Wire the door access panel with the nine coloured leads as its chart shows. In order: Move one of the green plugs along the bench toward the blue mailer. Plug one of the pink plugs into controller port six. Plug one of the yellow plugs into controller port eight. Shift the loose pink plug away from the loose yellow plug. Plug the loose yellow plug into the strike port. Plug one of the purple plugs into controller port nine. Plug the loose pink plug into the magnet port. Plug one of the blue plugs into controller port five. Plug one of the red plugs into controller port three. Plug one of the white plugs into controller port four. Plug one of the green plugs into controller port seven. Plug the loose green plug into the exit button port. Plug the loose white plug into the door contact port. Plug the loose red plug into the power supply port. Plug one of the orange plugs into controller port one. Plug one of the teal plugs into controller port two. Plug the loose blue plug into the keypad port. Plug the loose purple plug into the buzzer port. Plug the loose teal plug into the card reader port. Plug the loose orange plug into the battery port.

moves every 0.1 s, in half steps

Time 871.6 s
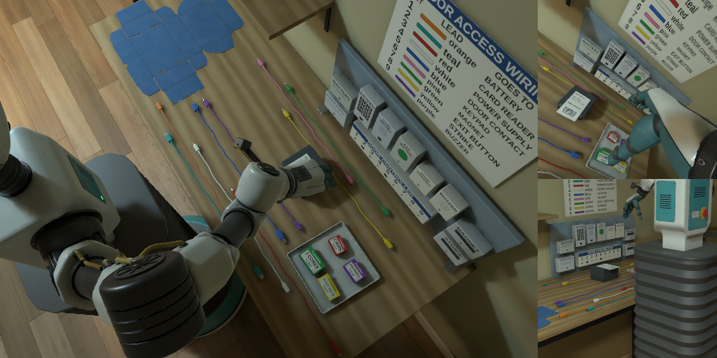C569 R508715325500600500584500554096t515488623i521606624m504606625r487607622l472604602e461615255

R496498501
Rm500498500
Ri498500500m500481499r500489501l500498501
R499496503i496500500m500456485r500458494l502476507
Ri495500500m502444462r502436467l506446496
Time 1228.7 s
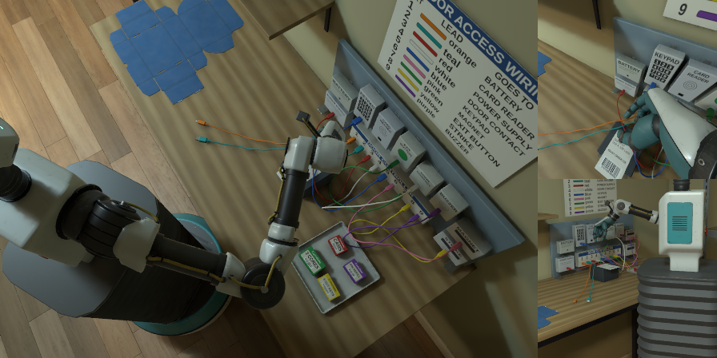C569 R516746371455586524565513575013t515527624i515567625m506544574r490540566l479540559e484722272

R416494528523458500500
R431494522522468500500
R446496516517478500500
R468496510511486500500
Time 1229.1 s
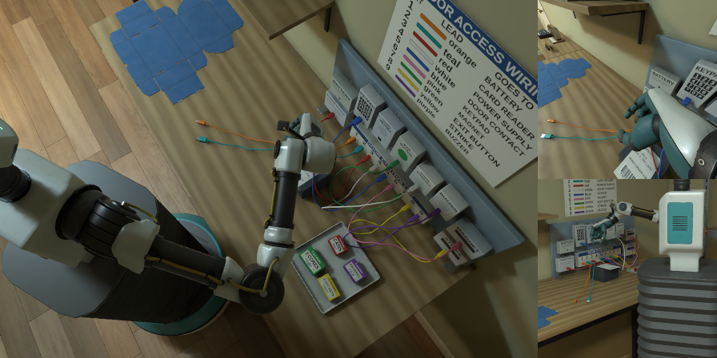C569 R502745376449583524545501589013t515527624i515567625m506544574r490540566l479540559e484719269

R484496504
hold
hold
hold
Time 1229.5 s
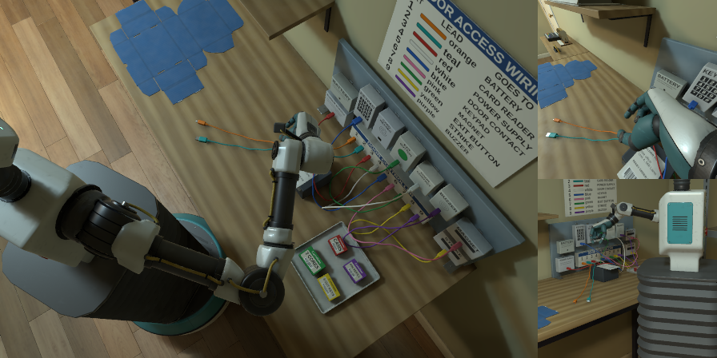C569 R500745376449582525542499591013t515527624i515567625m506544574r490540566l479540559e484719268

B500505507
B499516523
B497528541
B496536552
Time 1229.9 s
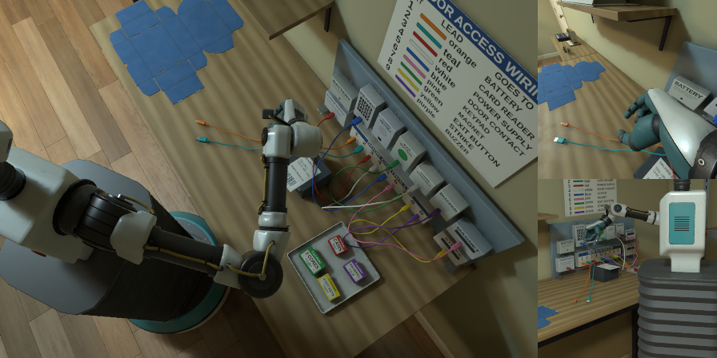C569 R488745389446582520535499594013t515527624i515567625m506544574r490540566l479540559e481719278

B496538554
B497532546
B499520529
hold
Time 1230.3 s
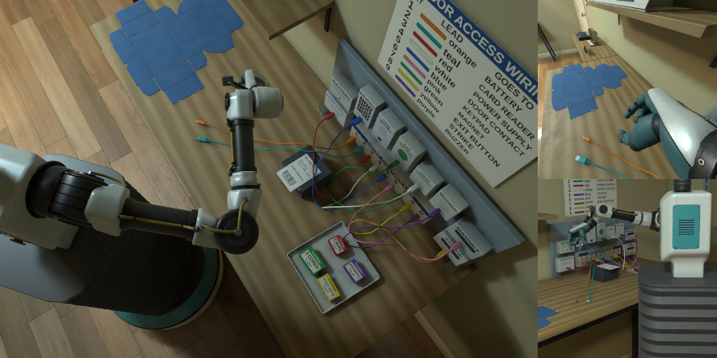C569 R465745408445583514524500597013t515527624i515567625m506544574r490540566l479540559e472719298

hold
hold
hold
hold
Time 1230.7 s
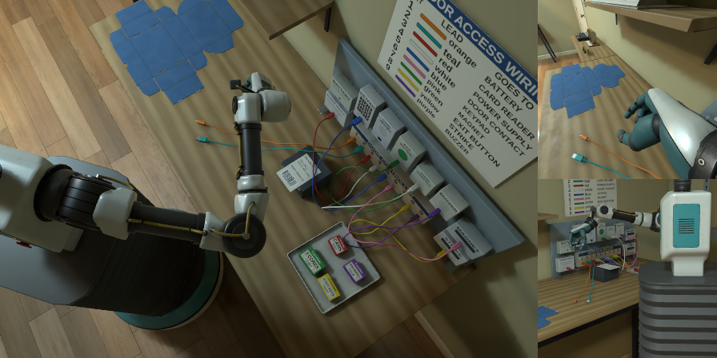C569 R469746406445582514525500597013t515527624i515567625m506544574r490540566l479540559e472719298

hold
hold
hold
hold
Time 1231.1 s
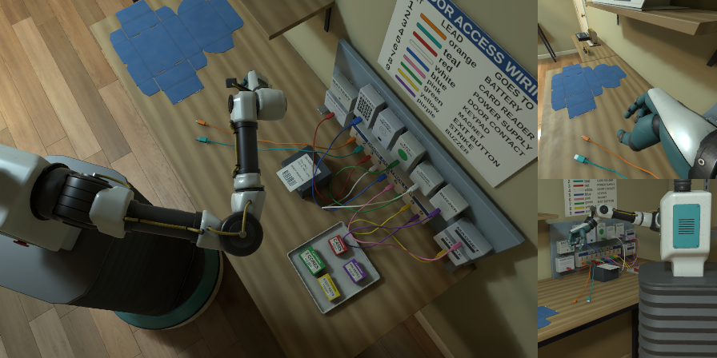C569 R468745407445582514524499597013t515527624i515567625m506544574r490540566l479540559e472719298

hold
R485498495496494500500
R470498488489488500500
R449502479485480499500
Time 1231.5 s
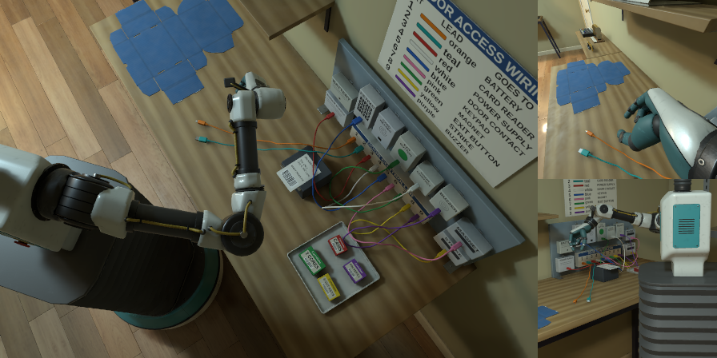C569 R464746405444583508519504598013t515527624i515567625m506544574r490540566l479540559e472720299

R433512472482476498500
R417534468484480498500
R411556468488488496500
R415578473497500497500
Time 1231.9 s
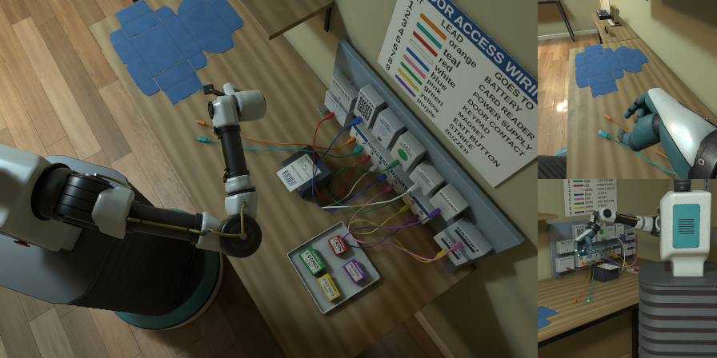C569 R449754398446584493508513599013t515527624i515567625m506544574r490540566l479540559e470724298

R427594483506508500500
R438606494514514503500
R449606500519518504500
R458598503516518502500
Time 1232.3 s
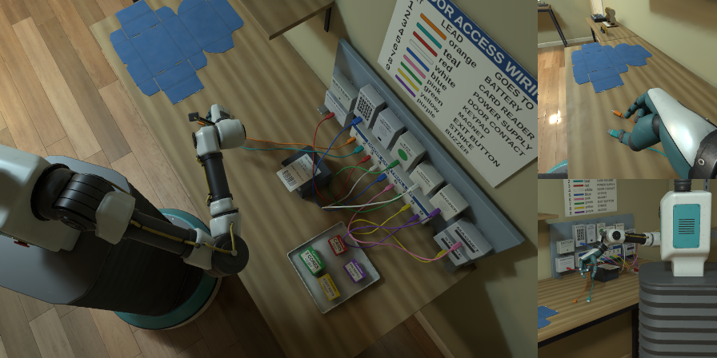C569 R437776397444583507518504598013t515527624i515567625m506544574r490540566l479540559e461739290

R467584504511514502500
R474568506507510502500
R482552505504506500500
R491536504
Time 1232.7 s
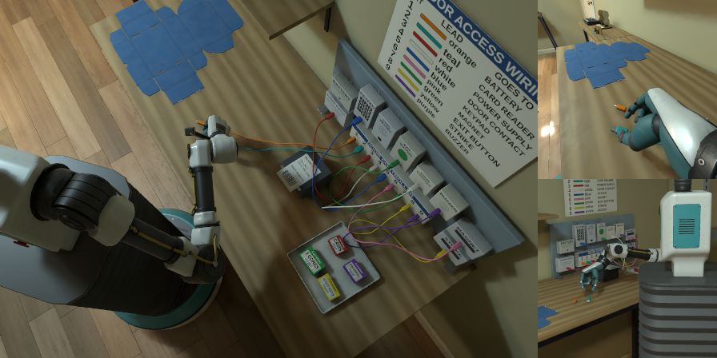C569 R433789398444582514524500597013t515527624i515567625m506544574r490540566l479540559e444757288

R496524501499502498500
R499510503
hold
R498498501
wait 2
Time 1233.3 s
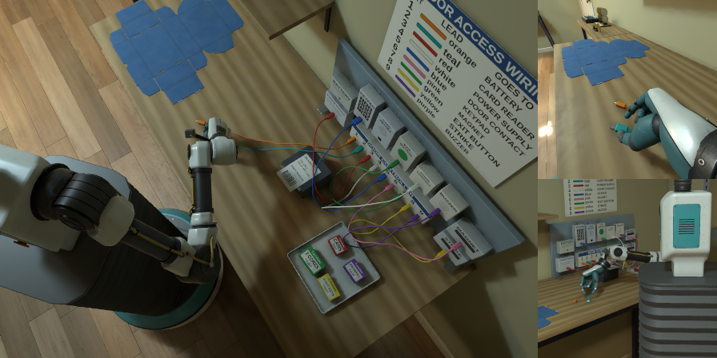C569 R433791398445582514525500597013t515527624i515567625m506544574r490540566l479540559e440760288

R496506501500498500500
R496514501
R497520503500498500500
R497522503500498500500
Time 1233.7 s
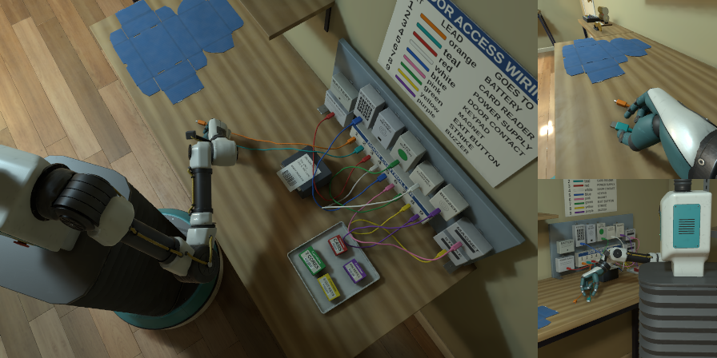C569 R432794398444582514524500597013t515527624i515567625m506544574r490540566l479540559e438761289

R498522501
R498518501
R498512501
R498506501
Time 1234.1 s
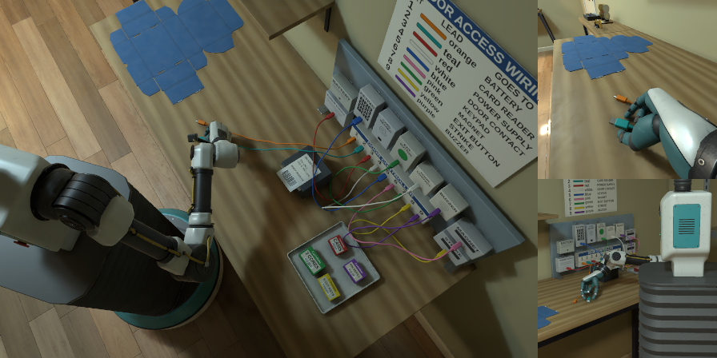C569 R432798398444582513523500597013t515527624i515567625m506544574r490540566l479540559e436763289

R498502501
Rt500503500i500495500
hold
Ri501494500
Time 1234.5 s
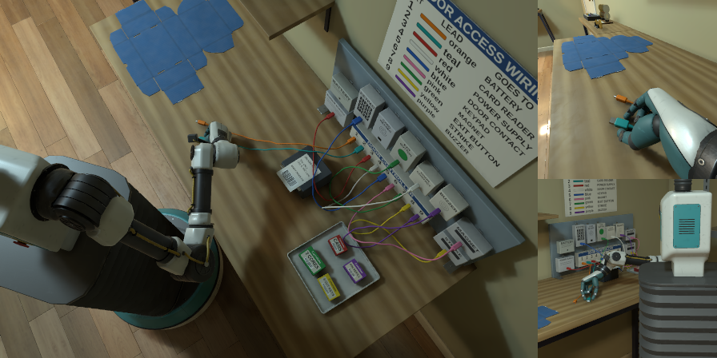C569 R432798398444582514523499597010t516529624i515564626m506544574r490540566l479540559e436763289

Rt500503501i501494500
Rt500503501i501494500
Rt499504500i500494500
Rt499503499i500495499
Rt499509497i501489496m500500498r500500498l500500498
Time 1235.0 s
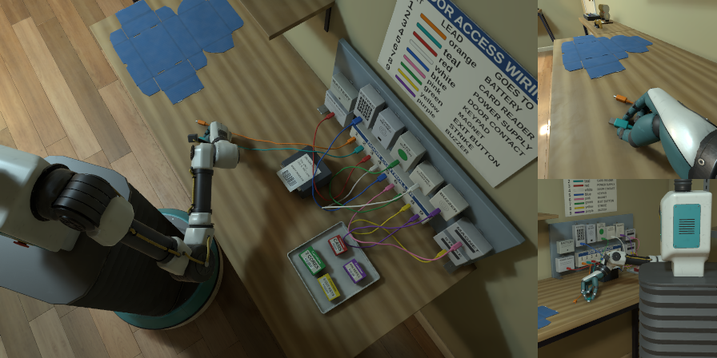C569 R432798398444582514523499597006t516531625i516559626m506544574r490540566l479540559e436763289

Rt501516494i503484493m500500497r500500497
Rt501518494i503484493m500500497l501500497
Rt501519494i503484494m500500497r500500497
Rm500500497r500500497l501501498
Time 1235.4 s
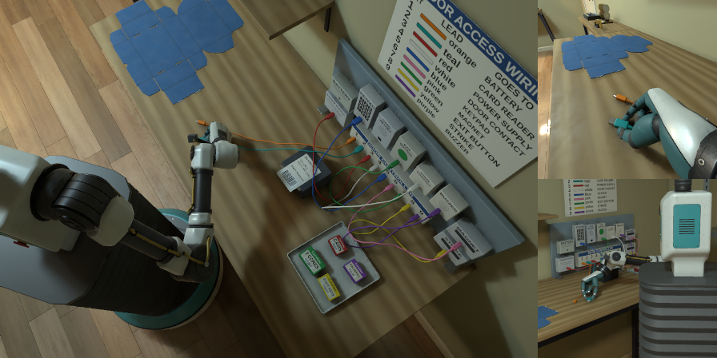C569 R432798398444582513523500597005t516531624i516558625m506544571r490540563l479540556e436763289

Rm500500497r500500497l500500498
Rt500518494i502483493m500500497r500500497l500500498
hold
Rm500500497r500501497l500501498
hold
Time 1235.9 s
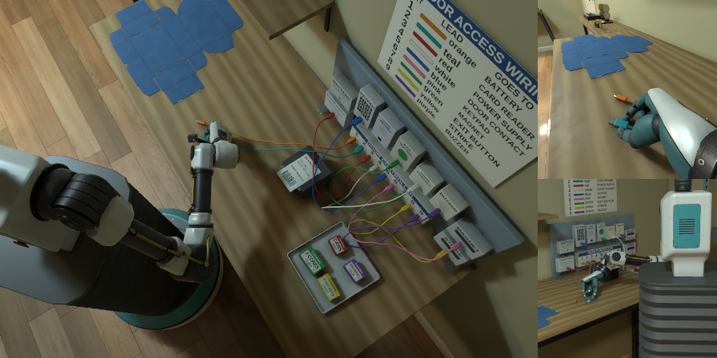C569 R432798398444582513523500597005t516532624i516558625m506544567r490540559l479540554e436763289

R498496501500504500500t501526490i504476489m500500497l500501498
R500486500500512500500t501528489i505474488m500500497r499501498l500501498
R503472497500522500500t501525490i504476489
R509458495500532500500t502517495i501484494m500501498
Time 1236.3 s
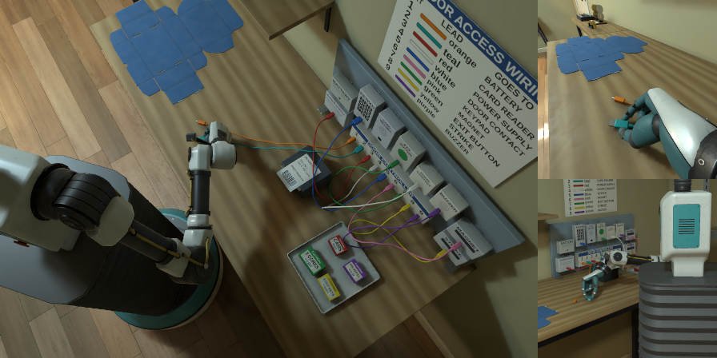C569 R433796398445582518531500595004t513533624i517558625m506544564r490541557l478542551e435763287

R516450492501542502500t504513496i501487495r500501499
R522444491501552502500r500502499
R528442489501556504500t505516495i502484494
R531444490504558505500t504519494i503481493
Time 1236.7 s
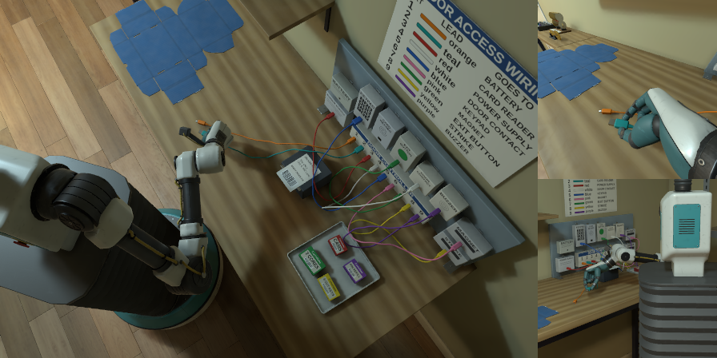C569 R438786396453581535560500580005t515532624i517559626m506545563r490543556l478542551e435761280

R535448491506560504500t503521493i503478491
R537450490506560504500t503524491i503476489
R541450489506560504500t504526490i502473487
R545452489503558503500t506527489i501472486
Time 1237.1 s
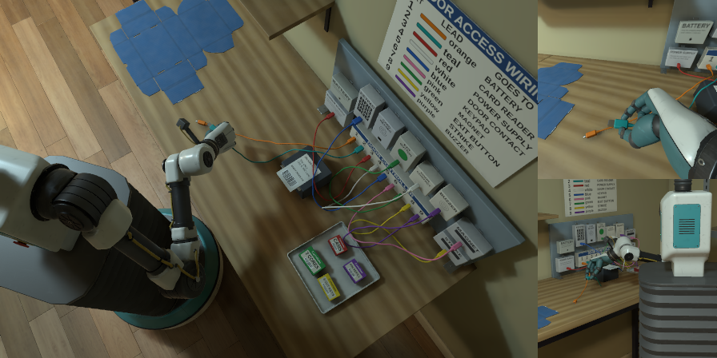C569 R446775395469578555587500549004t514533624i518558626m506545563r490543556l478542551e429763279

R551450489503560503500
R558448488504560500500t505528488i505473487
R567446485504560500500
R575448484502560499500
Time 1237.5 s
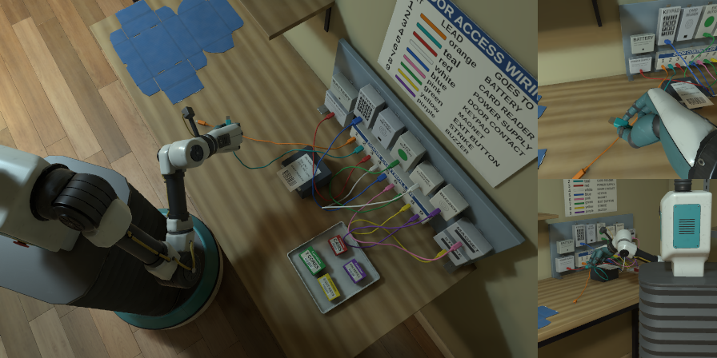C569 R459765392493575566600500510004t518533624i516558626m506545563r490543556l478542551e426768288

R585448482502558499500
R595448480502558499500
R605448479500554500500
R611450476498550501500
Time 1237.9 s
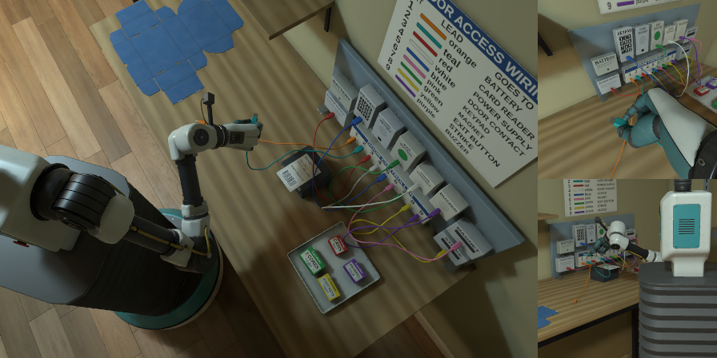C569 R479755388519574564596500471004t518533624i517558626m506545563r490543556l478542551e440762296

R615454475497546499500t501524491i504475489
R616460472497544499500t500521492i503478490
R614466469498542501500t501523491i504476489
R615470464496540501500t502526489i505473487
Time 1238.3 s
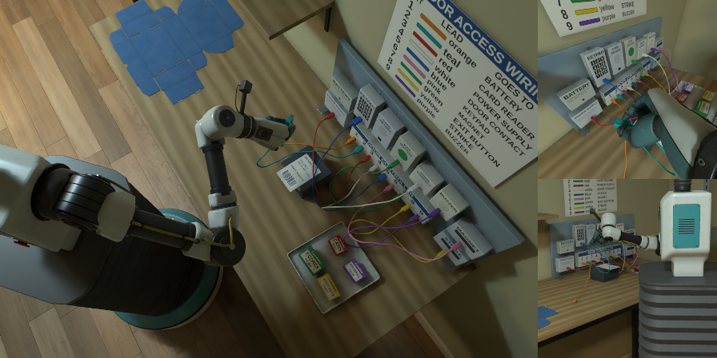C569 R504747382537575555582500443004t517533624i518558626m506545563r490543556l478542551e460743296

R615478460495538504500t503527489i503472486
R615488458495536504500
R616496457493534505500t502527489
R614510456494530507500
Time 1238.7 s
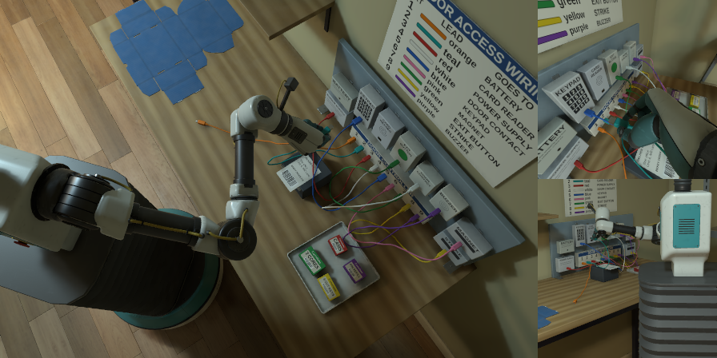C569 R529745373547578541565500424004t517533624i516558626m506545563r490543556l478542551e466734300

R606520463494524507500
R596524476495516504500
R576528492495510504500
R558524501
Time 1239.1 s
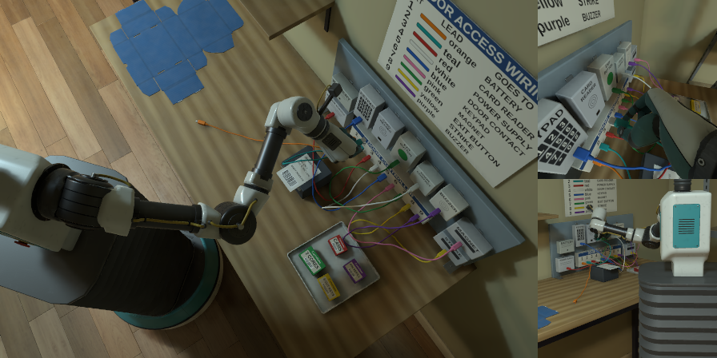C569 R549750366548581532554501416004t517533624i516558626m506545563r490543556l478542551e465737312

R539518506
R524512508
R511506506
R503500503498500501500t500520493i504479491
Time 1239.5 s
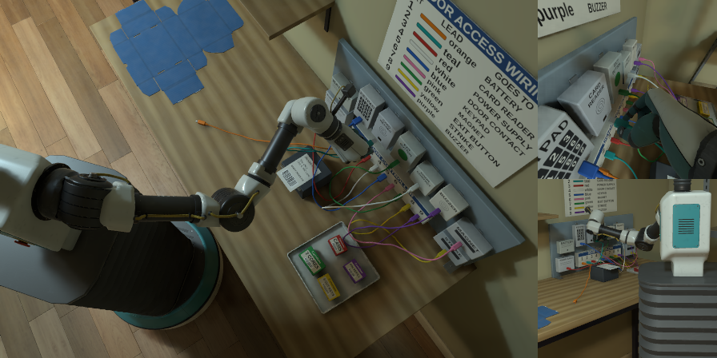C569 R556753368548582531554500416004t517533624i516558626m506545563r490543556l478542551e464739319

Rt499512496i502487495
R496496500
hold
hold
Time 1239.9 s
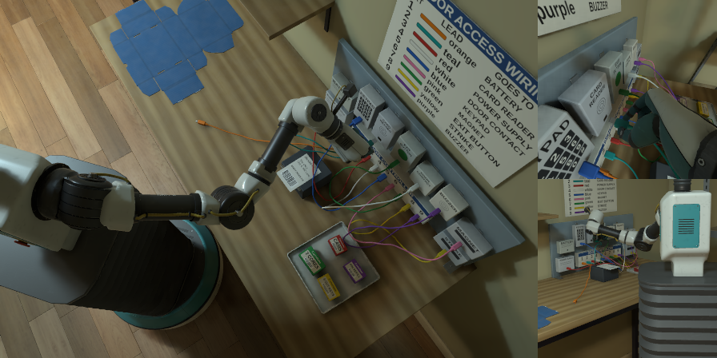C569 R556753368548582530554500416005t516532624i516559626m506545563r490543556l478542551e464739320

hold
hold
hold
hold
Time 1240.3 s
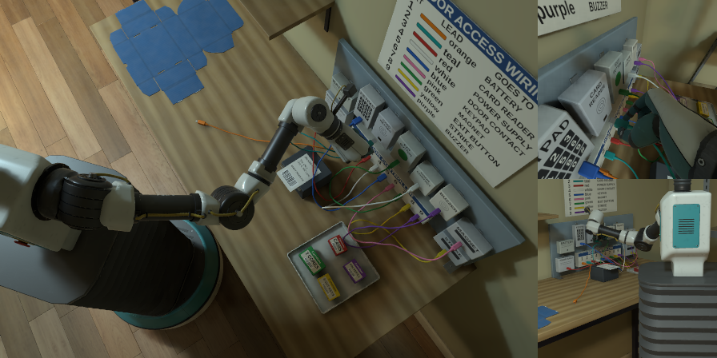C569 R556753368548582530554500416005t516532624i516559625m506545563r490543556l478542551e464739320

hold
hold
hold
hold
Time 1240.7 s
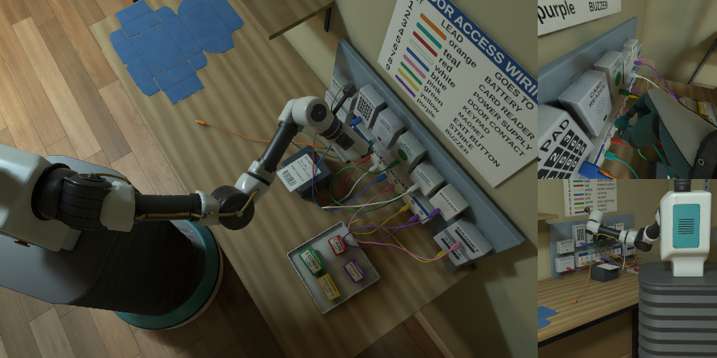C569 R556753368548582530554500416005t516532624i516559625m506545563r490543556l478542551e464739320

hold
hold
hold
hold
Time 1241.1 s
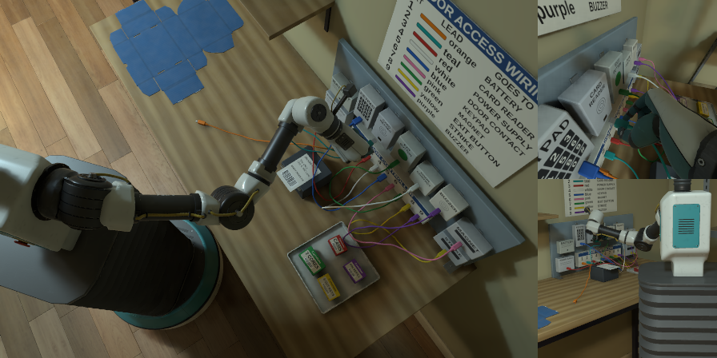C569 R556753368548582530554500416005t516532624i516559625m506545563r490543556l478542551e464739320

hold
hold
hold
hold
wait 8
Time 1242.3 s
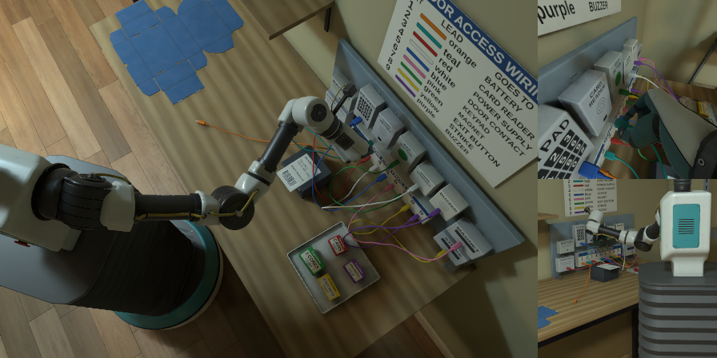C569 R556753368548582530554500416005t516532624i516559625m506545563r490543556l478542551e464739320

hold
R504496500498498501500
R509496501496498501500
R510496503496498501500
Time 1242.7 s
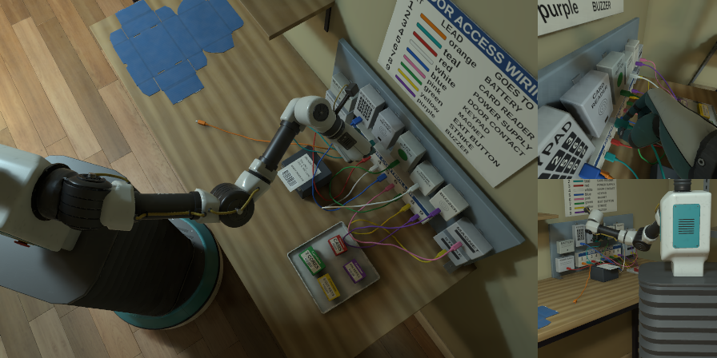C569 R557753368547583530555499416005t516532624i516559625m506545563r490543556l478542551e464738322

R506496504
R504496505
R504496505
R504496505503502501500
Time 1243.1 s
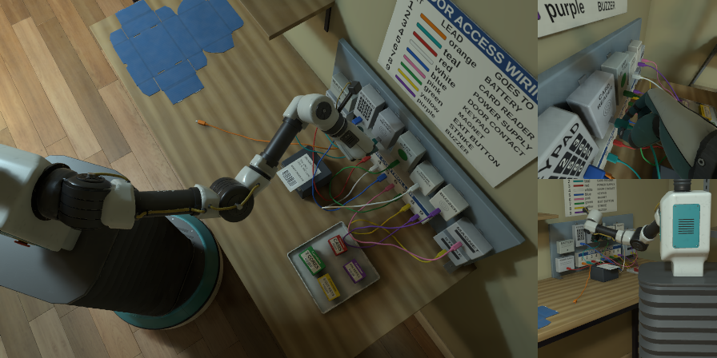C569 R559754369547583529555499416005t516532624i516559625m506545563r490543556l478542551e463738325

R504496505503504501500
R504496505503504501500
R505496507503504501500t501515496i503483494
R505496507t502518494i504480492
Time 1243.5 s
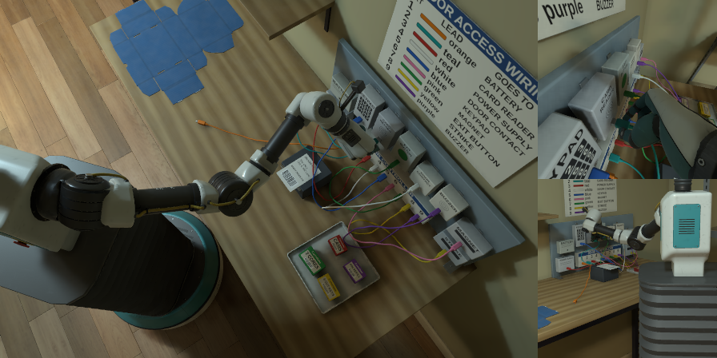C569 R560753370546584529552501415005t514532624i516559626m506545563r490543556l478542551e463737329

Rt503521493i504477491
Rt504523492i504475489
Rt503525490i503472487
Rt504526489i503470485
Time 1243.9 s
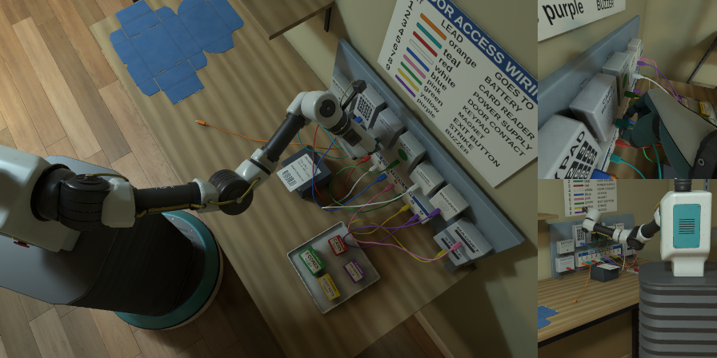C569 R560753370546584529552501415004t514533624i516559626m506545563r490543556l478542551e463736330

Ri505471486
hold
R498498505502500499500t506531486i507466482
R501498508503502501500t506533484i507464480
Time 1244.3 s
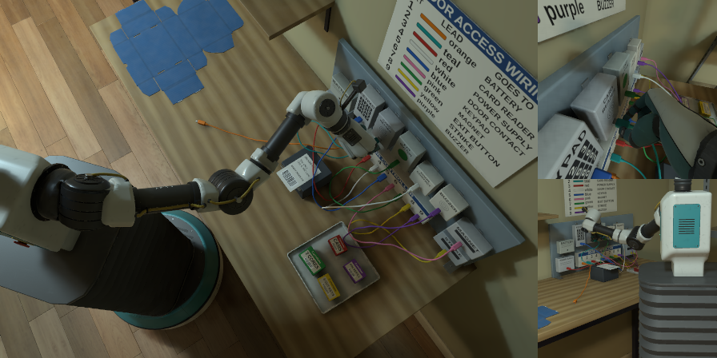C569 R560753370547583529552501414003t514534624i516559626m506545563r490543556l478542551e463736330

R502498512503504501500
R506498515503504501500
R506500517503504501500t507532485i507464480
R506498517505504502500
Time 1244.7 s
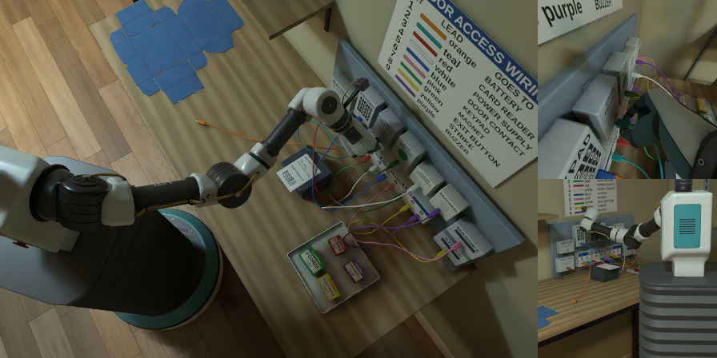C569 R561753371547584528548503412003t513534623i516559626m506545563r490543556l478542551e463735334

R508500521505504502500
R511500522504504500500
R509500522504502500500t507533484
hold
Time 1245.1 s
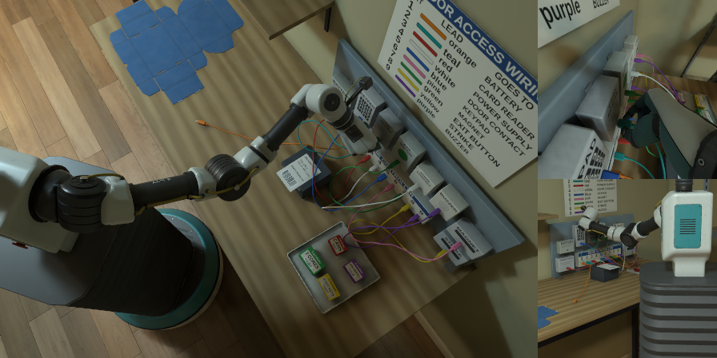C569 R561753371546584528545505411002t510536623i515560626m506545563r490543556l478542551e462732339

hold
hold
hold
R502500510t509529486i507463481
R500498504t509528487i507465482
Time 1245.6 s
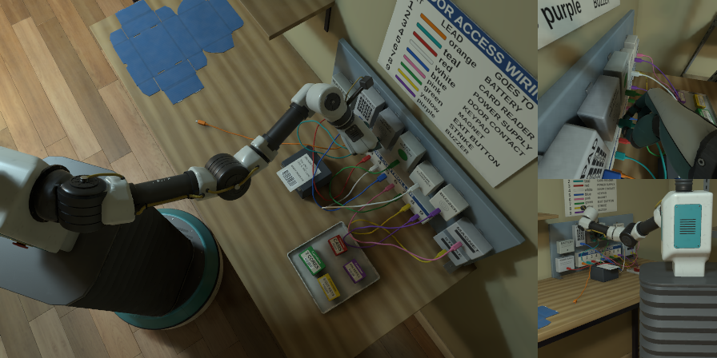C569 R561753372546584528545506411002t509536622i515561626m506545563r490543556l478542551e462732339

R498498501t509527488i507466483
R497496497t506520492i504474489
R495496498t502507498i502491498
Rt499499500i499501500
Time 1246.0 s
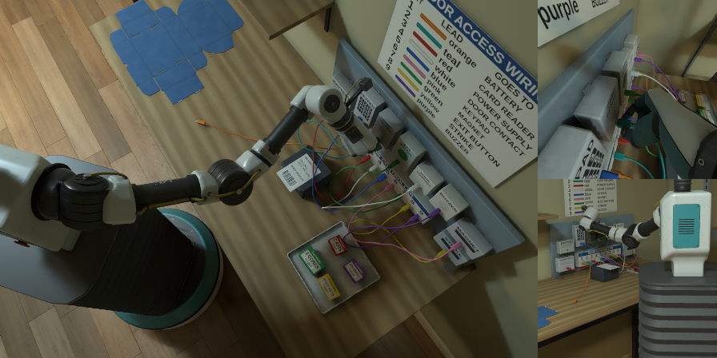C569 R561753371546584529545506411002t510536623i518561626m506545563r490543556l478542551e463734335

R496494501499500498500t499497500i498503500
Rt499495499i498505499
R497496499500500500500t503493501i499505499m500499505r500498504l500498504
Rt504495501i499503499m500499504r500499504l500499503
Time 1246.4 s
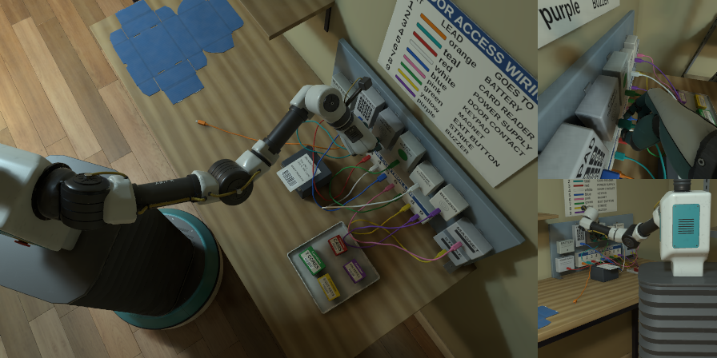C569 R561753371546584529545506411010t510531622i515566626m506545563r490542556l478541552e463734335

R497496497t505497502i500500499m500499508r500498507l501498506
Ri500499500m500500504
R491498493499496496500m500501504r500500504l500500503
R486500491498494494500i500499500m500500502r500500502l500500502
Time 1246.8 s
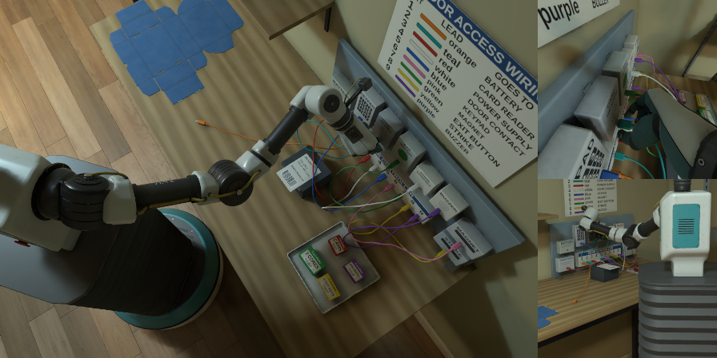C569 R561753371547583529546505411013t514528624i515567626m507544570r490541563l479539557e463734334

R482502488498492494500m500500502r500500502l500500502
R480500488498490494500m500500502
R480500488498490494500m500500502r500500502
R481500490498490494500
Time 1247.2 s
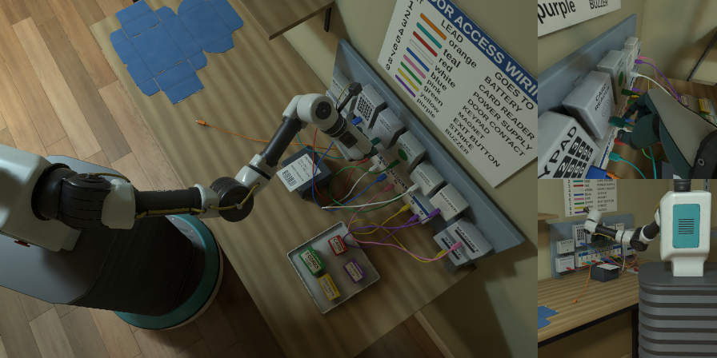C569 R558754369548582531552502414012t514528624i515566625m507544572r490541565l478539559e463738324

R487500494499494496500m500500502
hold
hold
Rt501505500i500496500
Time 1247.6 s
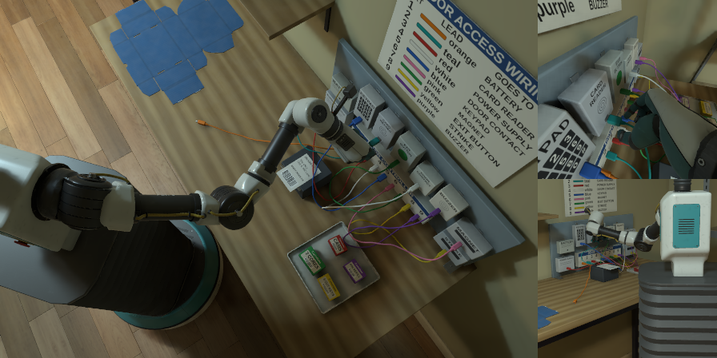C569 R557754368549581531554500416012t514528624i515566625m507544574r490541566l478539559e463739320

hold
Rt500505500i500496500
Rt500505500i500495500
Rt500504500
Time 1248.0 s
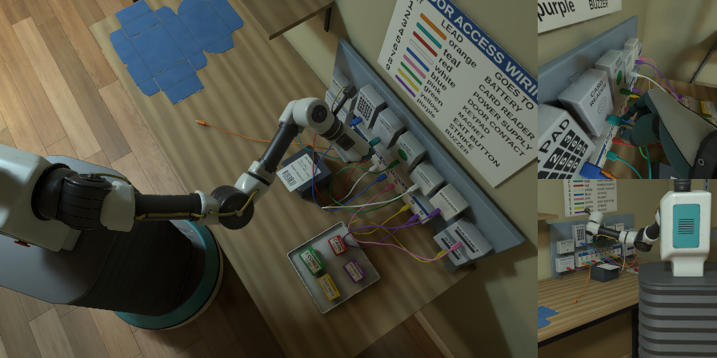C569 R557754368549581531554500416003t515534625i515561625m507544574r490541566l478539559e463739320

Rt500505500i501495500
Rt500505500i501495500
Rt500505500i501495500
Ri500494500
